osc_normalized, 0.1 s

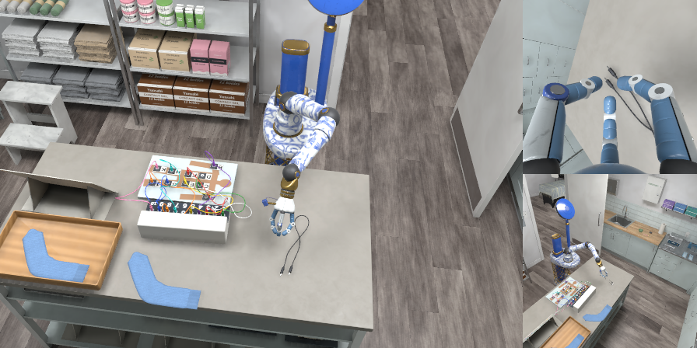R 770 18 148, 69 -10 -72, -71 10 -70, 24, tips 0 -20 146, 17 9 146, -17 10 146. Base. Camera 1854 46 1796, -64 -6 -76, -12 99 1

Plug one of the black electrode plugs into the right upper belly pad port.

[0.065, 0.133, -0.076, -0.001, -0.004, 0.010, 0.67, 0.000, 0.000, 0.000, 0.000, 0.000, 0.000, 0.000, 0.000, 0.000, 0.000, 0.000, 0.000]
